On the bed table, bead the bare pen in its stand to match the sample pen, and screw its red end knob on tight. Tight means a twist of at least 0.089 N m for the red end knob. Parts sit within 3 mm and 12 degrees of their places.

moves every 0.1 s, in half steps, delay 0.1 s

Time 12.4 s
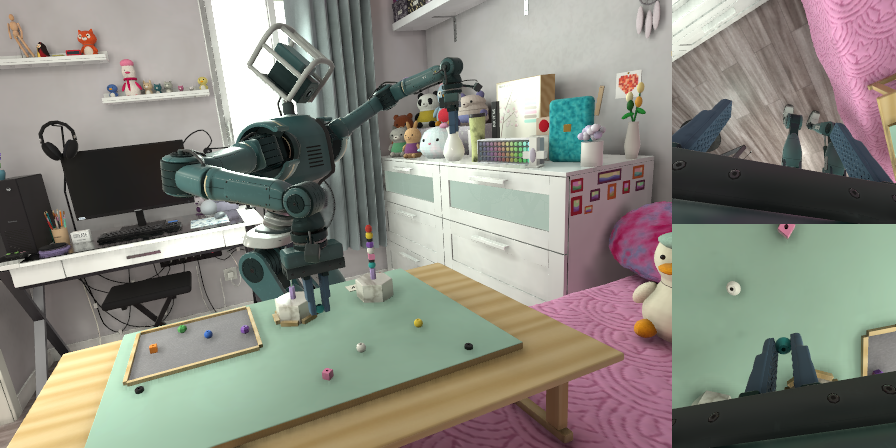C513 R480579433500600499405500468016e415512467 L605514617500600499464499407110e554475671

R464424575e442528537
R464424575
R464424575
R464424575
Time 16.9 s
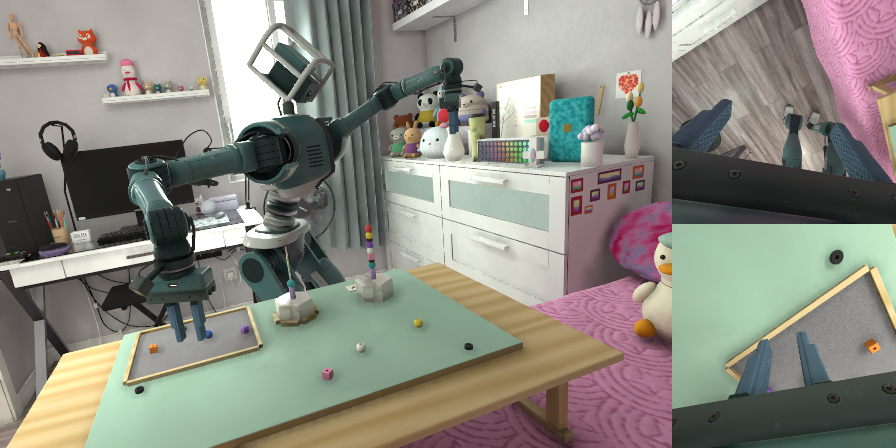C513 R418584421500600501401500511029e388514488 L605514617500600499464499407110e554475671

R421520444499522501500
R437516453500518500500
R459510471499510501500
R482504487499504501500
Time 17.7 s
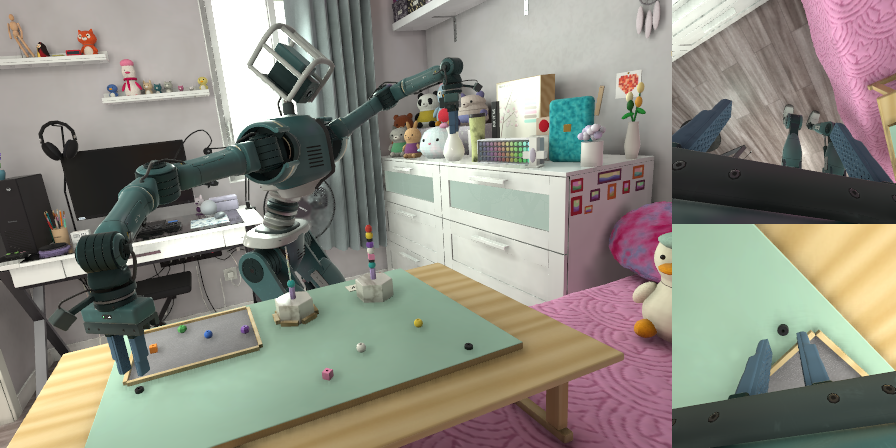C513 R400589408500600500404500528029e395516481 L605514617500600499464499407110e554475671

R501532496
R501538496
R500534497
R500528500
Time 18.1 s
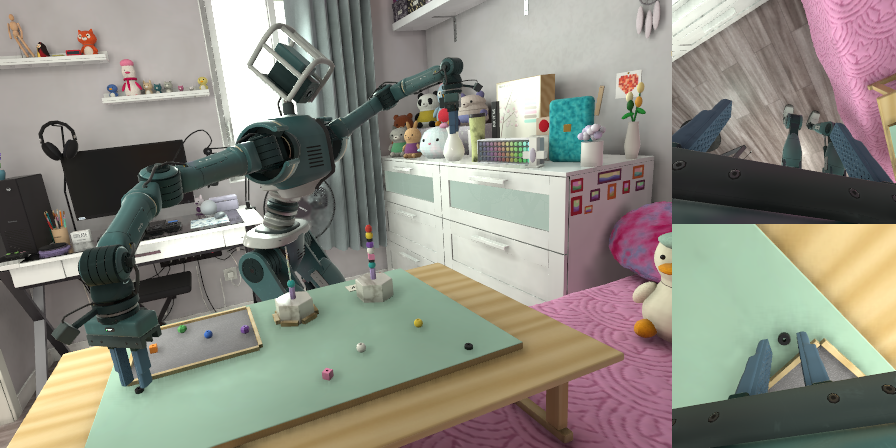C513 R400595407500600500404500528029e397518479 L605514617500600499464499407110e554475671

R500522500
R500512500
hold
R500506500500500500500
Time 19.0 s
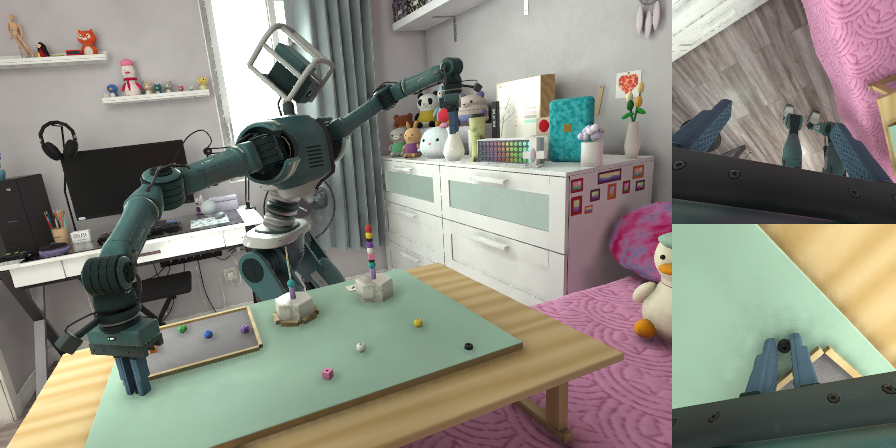C513 R400598407500600500404500528013e398519479 L605514617500600499464499407110e554475671

hold
hold
R506482505e486496512
R515458511500496500500e474490522
R534446531500490500500
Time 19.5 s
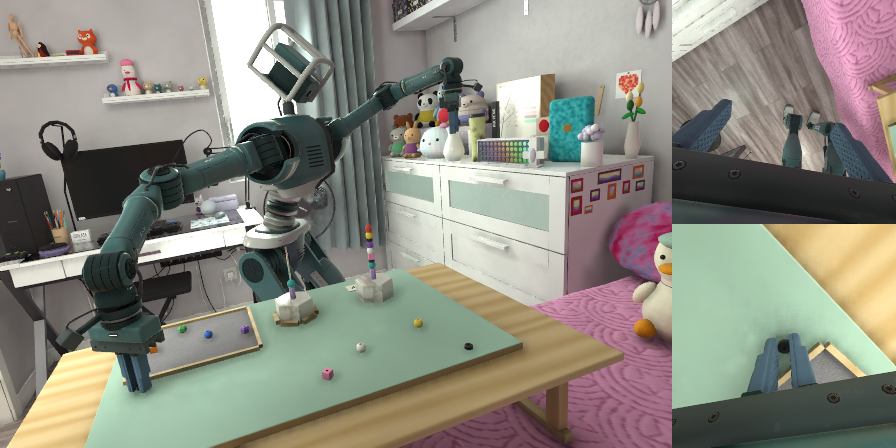C513 R401594408500600500404500527013e396518481 L605514617500600499464499407110e554475671

R555444550500486500500
R566446561500482500500
R569450561501482499500e469482534
R571452562503482500500e476488529
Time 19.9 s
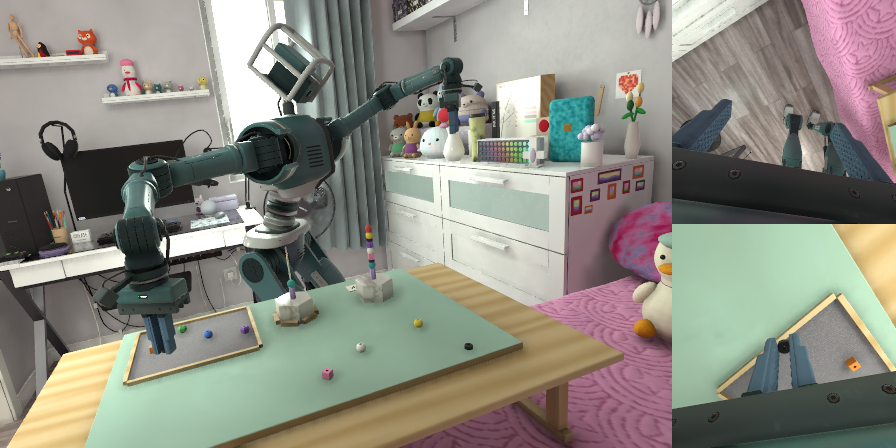C513 R412584418500600499401500517013e389513487 L605514617500600499464499407110e554475671

R571452562503482500500e481486524
R569454561501482499500e485488519
R569454563501482499500e488492516
R571452562501482499500e493490507
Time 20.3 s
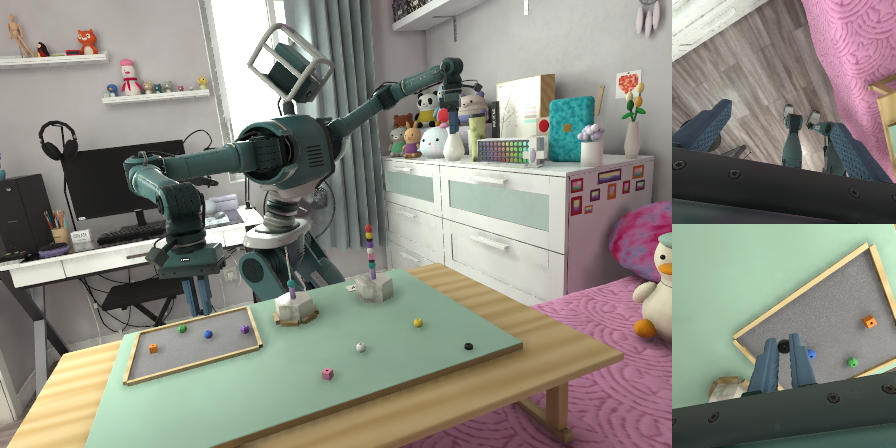C513 R427574432500600499400500504013e384511493 L605514617500600499464499407110e554475671

R571452562503482500500e499490499
R571452562503480500500e503496494
R569454561500480500500e507498490
R569454561500482500500e511500483
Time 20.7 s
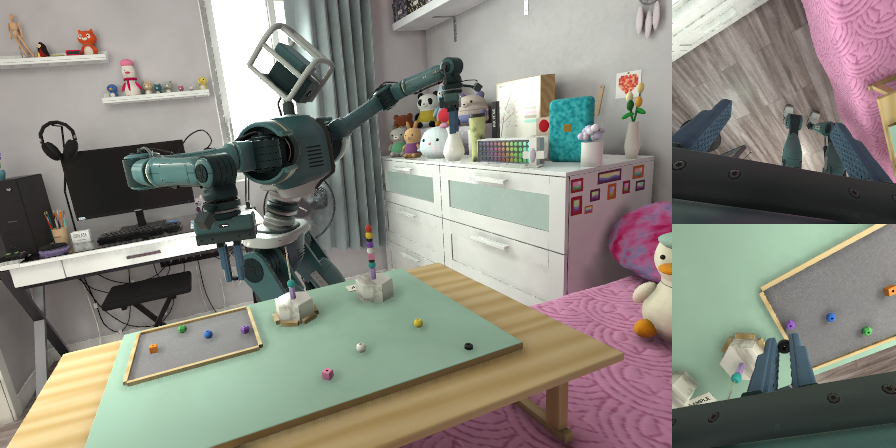C513 R442563445500600500401500489013e384509494 L605514617500600499464499407110e554475671

R571452562501482499500
R571452562501482499500
R568456559501482499500
R556474548503484500500
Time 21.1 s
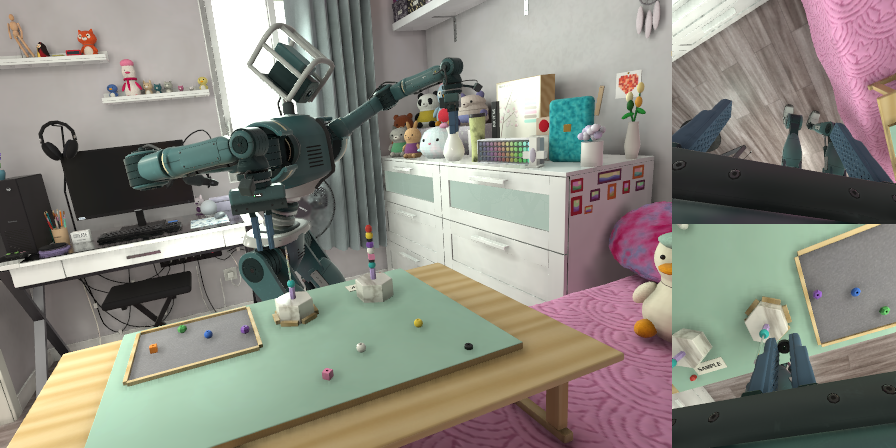C513 R458552460500600499403500475013e389508487 L605514617500600499464499407110e554475671

R543492536501486501500
R522500520500492500500
hold
R500500500
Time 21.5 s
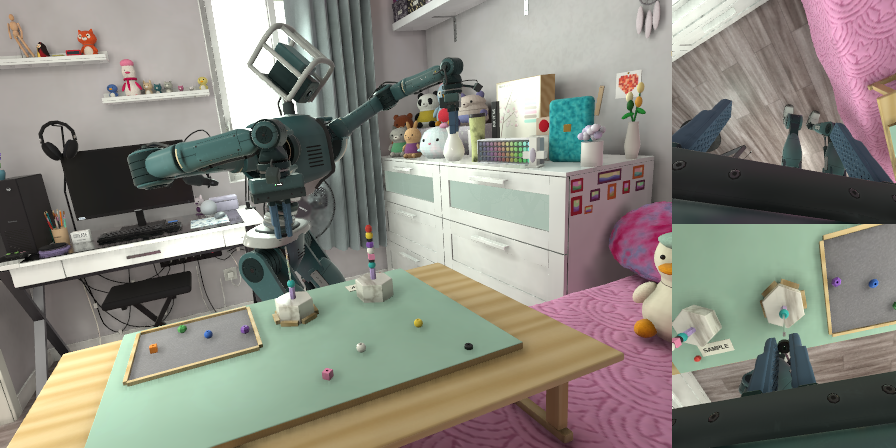C513 R464551465500600500405500468013e392507484 L605514617500600499464499407110e554475671

hold
hold
hold
R500516500e499508499
R500530500
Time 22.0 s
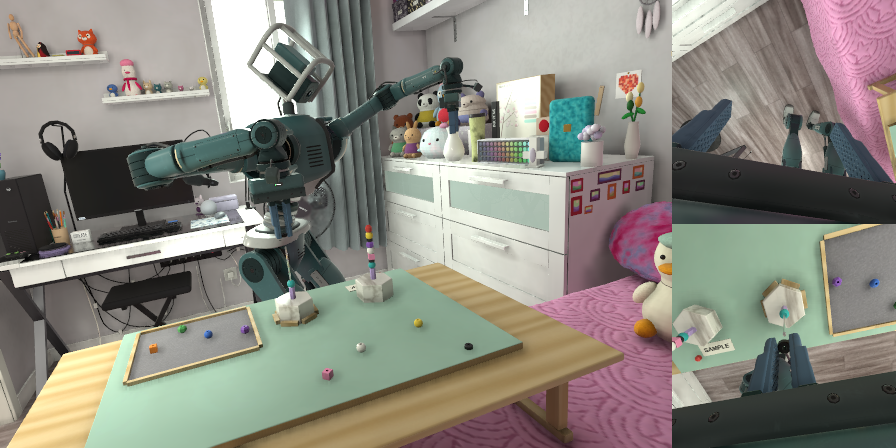C513 R464552465500600500405500469013e392508484 L605514617500600499464499407110e554475671

R500530500
R500526500
R500532500
R500544500
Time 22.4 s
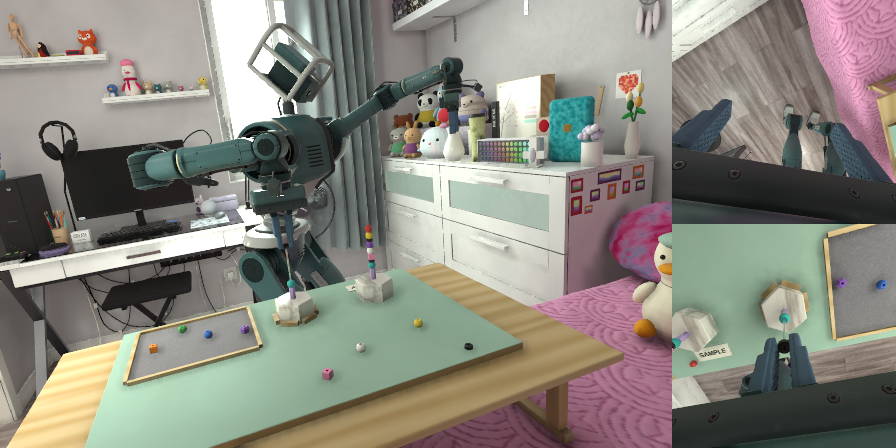C513 R464558465500600500405500469013e391508484 L605514617500600499464499407110e554475671

R500560500
R500570500
R500566500e504502496
R500550500
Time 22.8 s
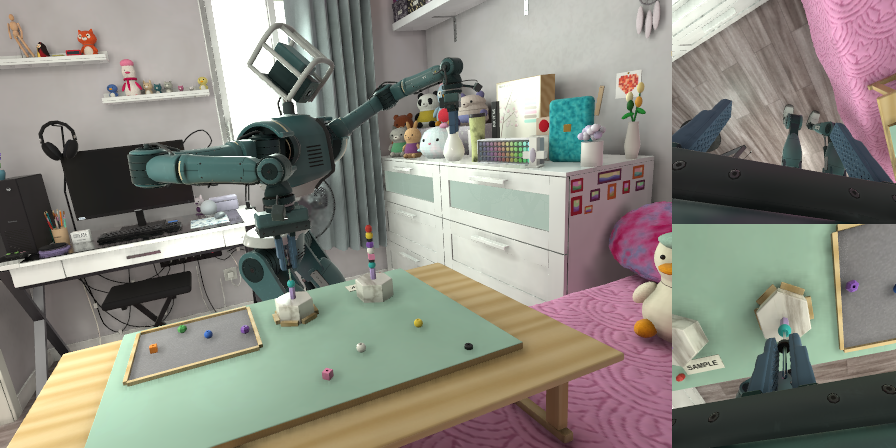C513 R464571465500600500405500469013e392507484 L605514617500600499464499407110e554475671

R500526500
hold
hold
R500500500500498500515
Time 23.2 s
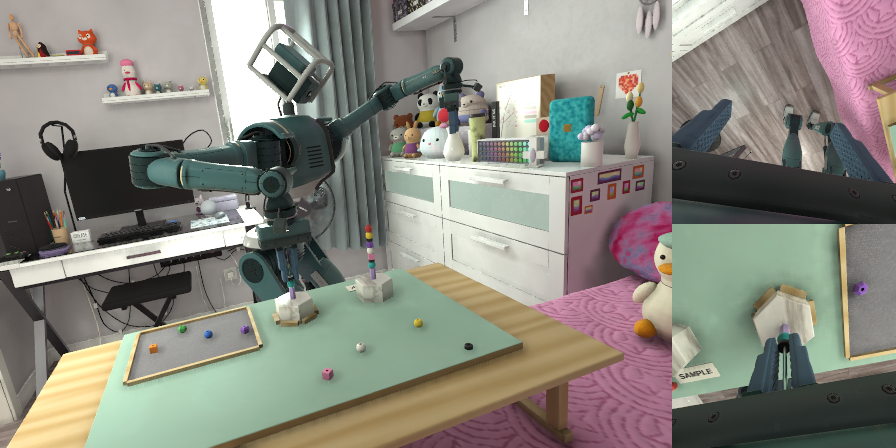C513 R464576465500600500405500469013e392507483 L605514617500600499464499407110e554475671

hold
hold
hold
hold
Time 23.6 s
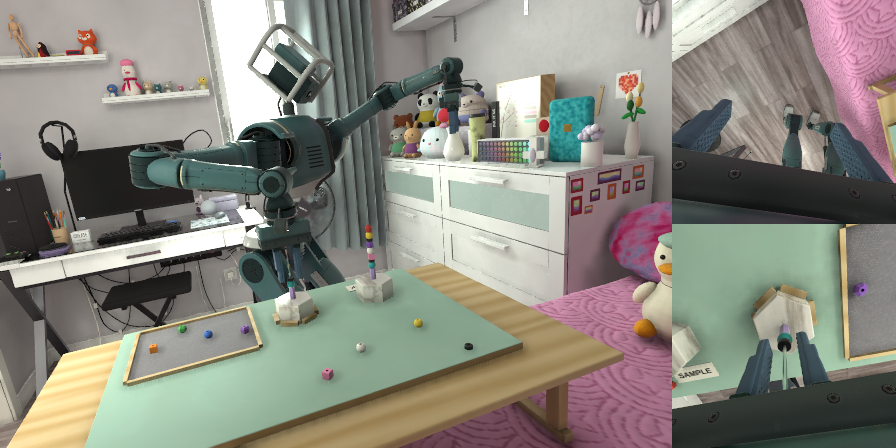C513 R464576465500600500405500468028e392507483 L605514617500600499464499407110e554475670

R504494487
R513484465
R520482440500506500500
R525488422500514500500
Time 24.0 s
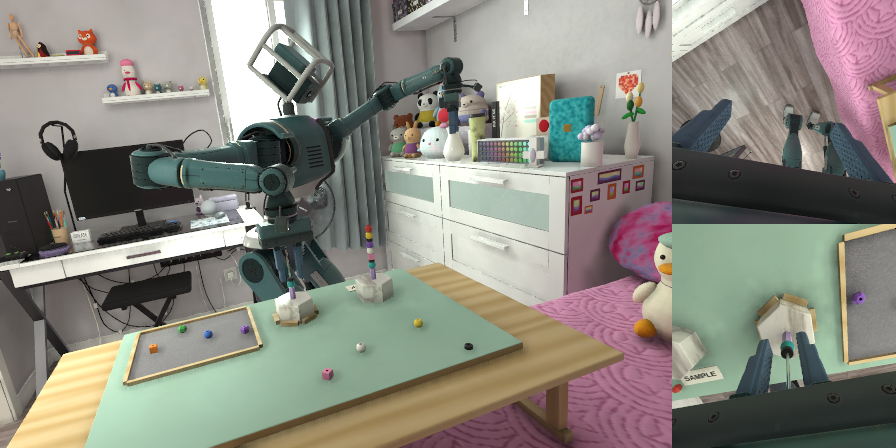C513 R466574460500600500405500468028e394507482 L605514617500600499464499407110e554475670

R527502411500526500500
R527520408500538500500
R527530408500546500500
R528534407499548501500
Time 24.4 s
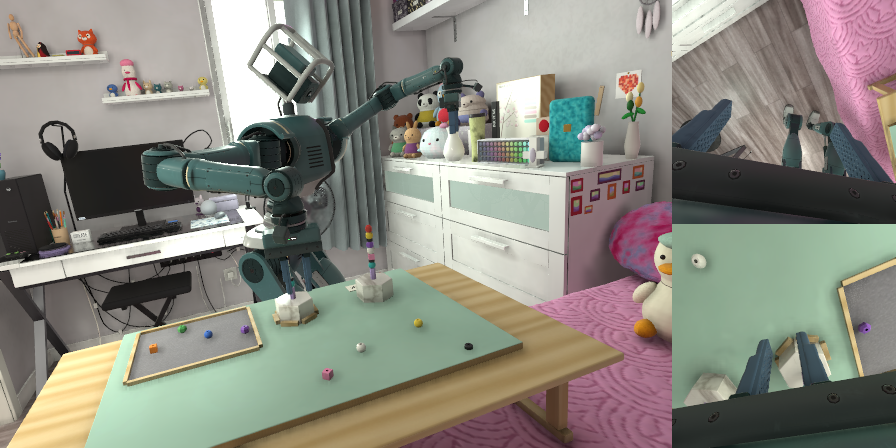C513 R472576441500600501401500490028e403508474 L605514617500600499464499407110e554475671

R527534405497548500500
R527534405497546500500
R527534405497546500500
R527534405500548500500
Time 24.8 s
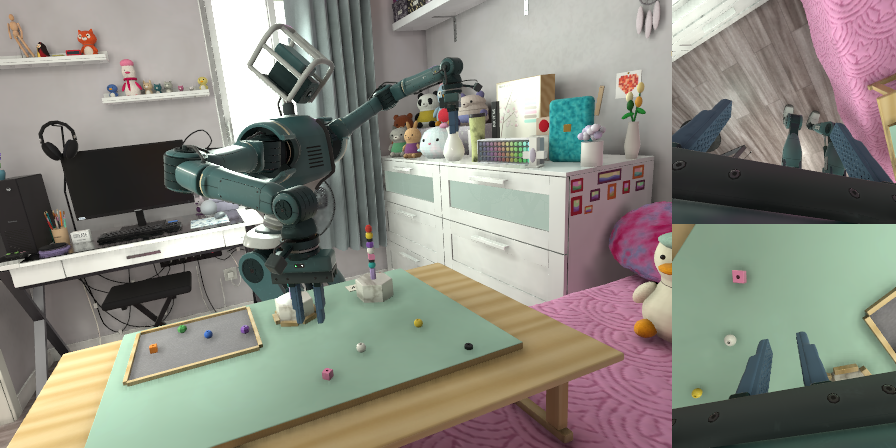C513 R478583421500600501403500524028e418510466 L605514617500600499464499407110e554475671

R523530415499542499500e587512476
R518524433497534500500e574508484
R512514457497522500500
R506504481
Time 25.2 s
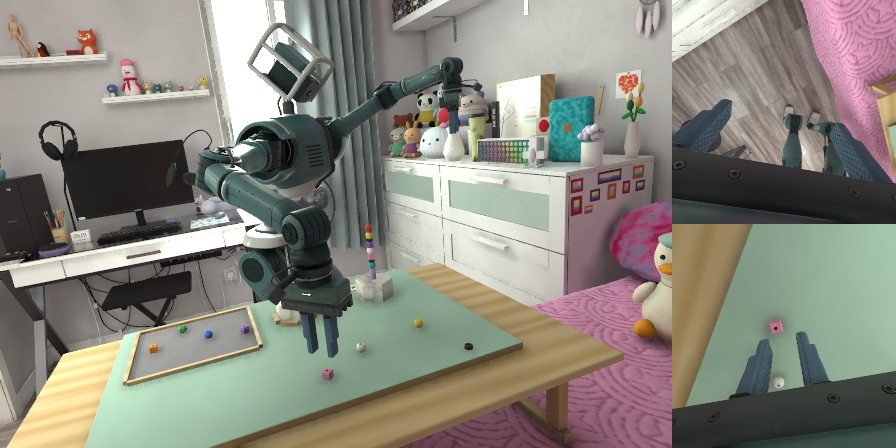C513 R482589405500600500414500551028e436512461 L605514617500600499464499407110e554474671

hold
hold
hold
hold
R501518499
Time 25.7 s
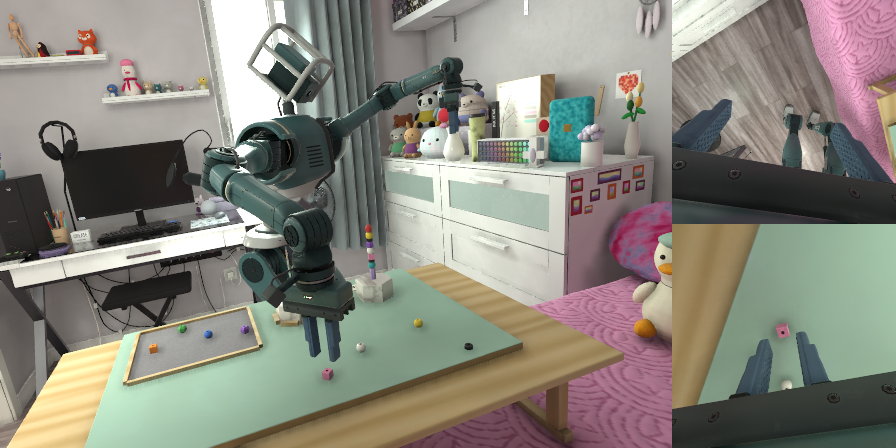C513 R483589404500600500415500552028e438513461 L605514617500600499464499407110e554475671

R501534499
R501538499
R503532500500498500500
R500528500
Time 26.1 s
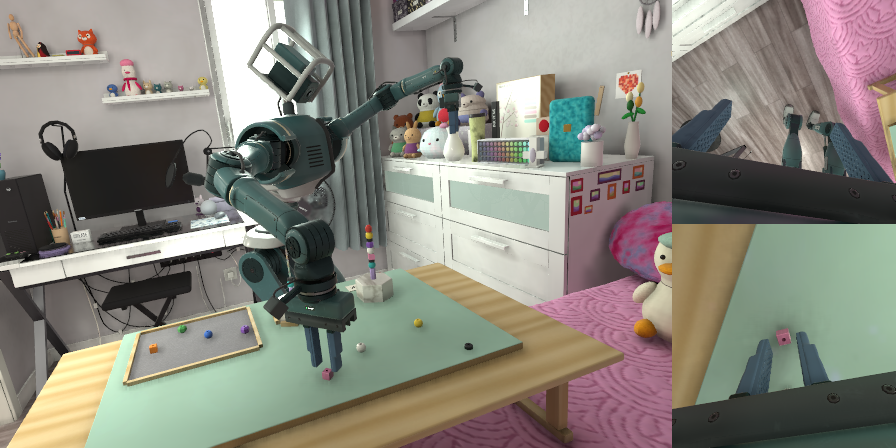C513 R483594403500600500415500552028e441515461 L605514617500600499464499407110e554475671

R500522500
R500512500
R500504500
hold
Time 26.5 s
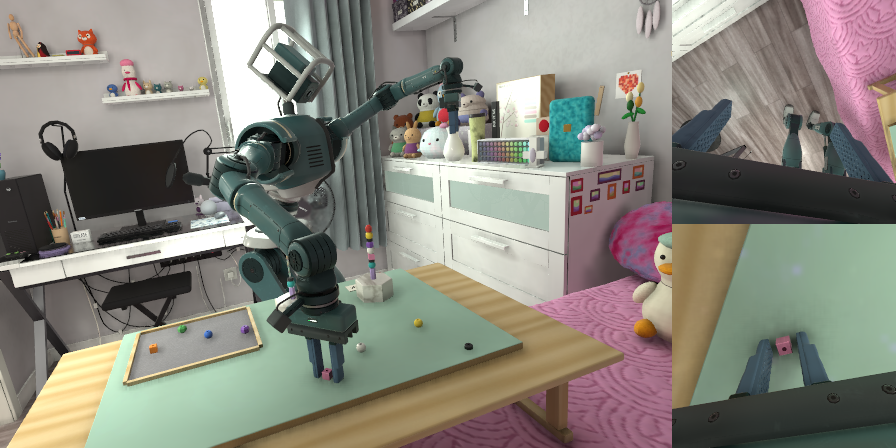C513 R483599404500600500414500551028e443516461 L605514617500600499464499407110e554475671

R500502500500500500472
hold
hold
hold
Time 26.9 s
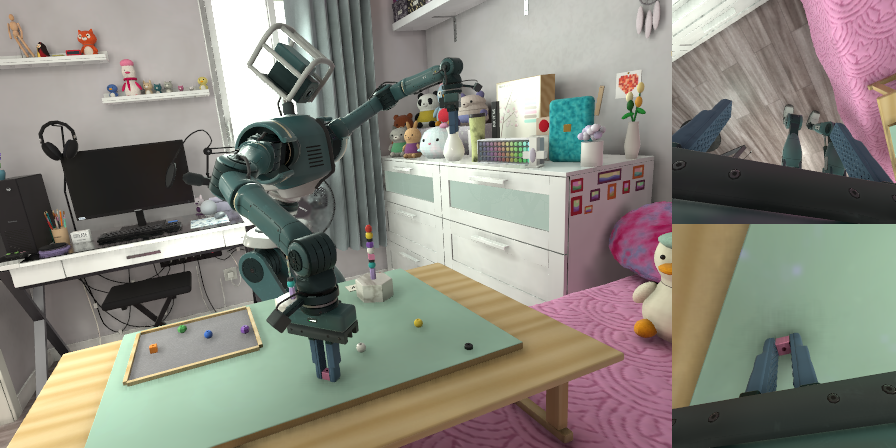C513 R483599404500600500414500551014e443516461 L605514617500600499464499407110e554475671

hold
hold
R499476507500498500500
R494448519500494500500
R485432546500482500500
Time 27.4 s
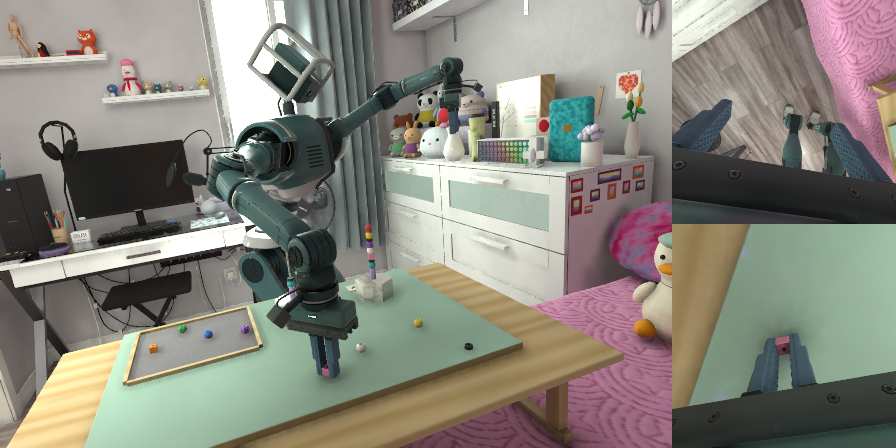C513 R483595405500600500414500550013e441515461 L605514617500600499464499407110e554475671

R478434572500472500500
R474436585500468500500
R473436589503466500500
R473436589503466500500
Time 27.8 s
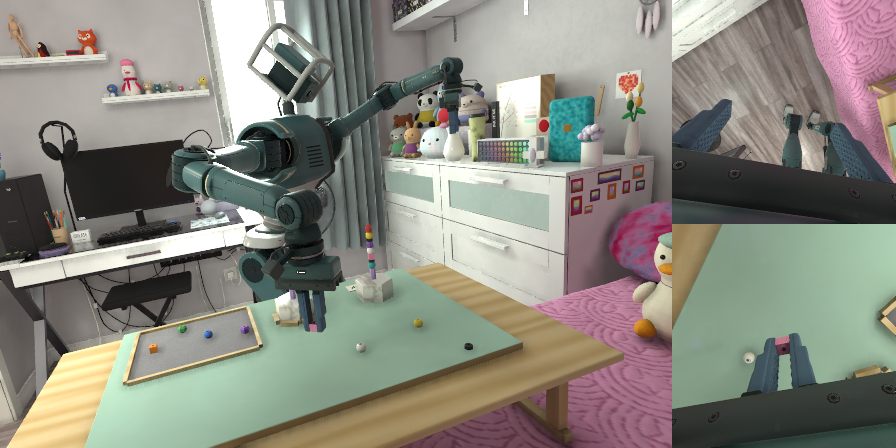C513 R478581420500600499405501532013e422510464 L605514617500600499464499407110e554475671

R473438589501466501500
R473436589501466501500
R473436589503466500500e442504534
R473436589503466500500e449510538
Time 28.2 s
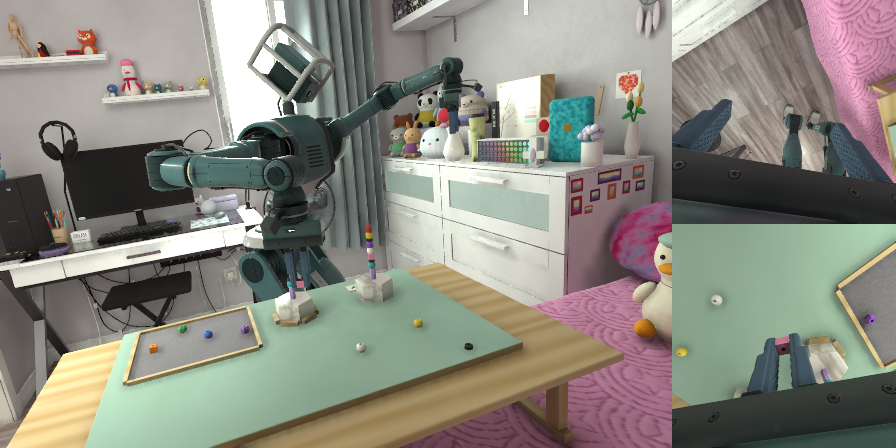C513 R472566441501600499400501504013e403509474 L605514617500600499464499407110e554475671

R473436589501466501500e456510533
R473436589501464501500
R473442586503464503500
R479464567504470501500
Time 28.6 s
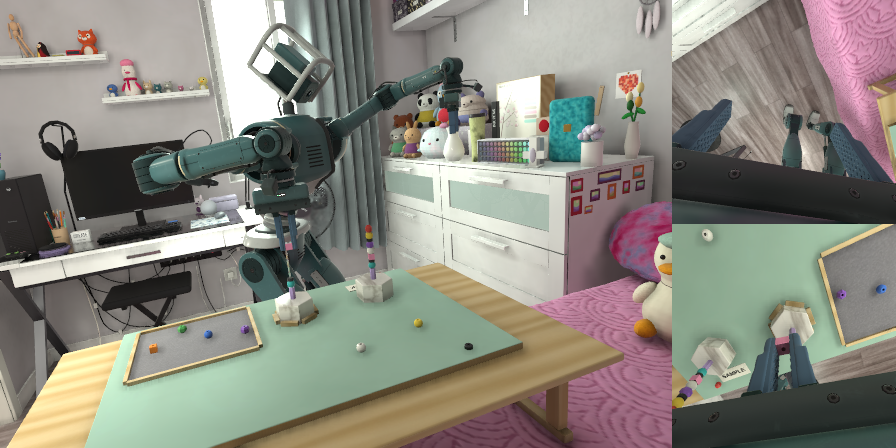C513 R466552459500600499402500479013e394510481 L605514617500600499464499407110e554475671

R487486547503476500500
R494498524503486500500
hold
hold
